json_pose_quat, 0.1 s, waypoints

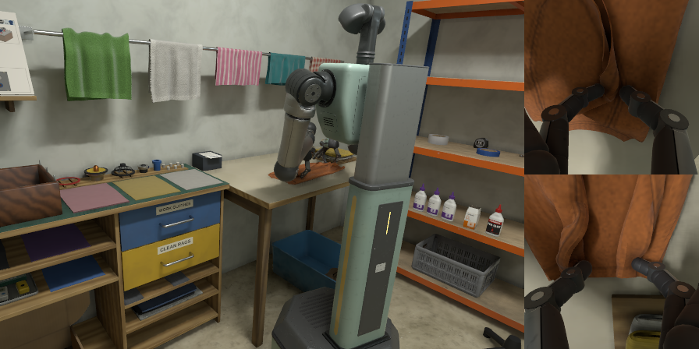R 601 -337 788, -6 -1 -100, 95 30 -7, 45, tips 0 -32 145, 23 102 129, 0 31 147, -23 103 129. L 445 -24 786, 12 5 -99, -95 -30 -13, 17, tips 0 18 145, 23 -102 129, 0 -16 147, -23 -103 129. Base. Camera -973 927 1286, 85 -44 -29, -45 -89 6
{"right": {"position": [0.601, -0.337, 0.788], "rotation": [0.022, -0.593, -0.805, 0.024], "gripper": 0.045, "thumb": [0.000, -0.032, 0.145], "index": [0.023, 0.102, 0.129], "middle": [0.000, 0.031, 0.147], "ring": [-0.023, 0.103, 0.129]}, "left": {"position": [0.445, -0.024, 0.786], "rotation": [0.055, -0.805, 0.590, -0.033], "gripper": 0.017, "thumb": [0.000, 0.018, 0.145], "index": [0.023, -0.102, 0.129], "middle": [0.000, -0.016, 0.147], "ring": [-0.023, -0.103, 0.129]}, "base": [0.000, 0.000, 0.000]}

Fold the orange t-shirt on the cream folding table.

{"right": {"position": [0.590, -0.337, 0.788], "rotation": [0.028, -0.593, -0.804, 0.035], "gripper": 0.048, "thumb": [0.000, -0.035, 0.145], "index": [0.023, 0.103, 0.129], "middle": [0.000, 0.032, 0.147], "ring": [-0.023, 0.102, 0.129]}, "left": {"position": [0.437, -0.026, 0.786], "rotation": [0.046, -0.805, 0.590, -0.027], "gripper": 0.016, "thumb": [0.000, 0.019, 0.145], "index": [0.023, -0.102, 0.130]}, "base": [-0.001, -0.001, 0.000]}
